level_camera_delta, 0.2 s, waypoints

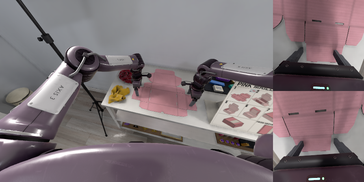R 404 594 352, 9 99 -8, 22 6 97, 104. L 20 594 438, 13 99 -9, -22 -6 -97, 103. Base. Head 0 54. Camera 611, 0 81 58, 100 0 0

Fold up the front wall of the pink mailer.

R499502497499500500501 L500502498499500500501 B500500500
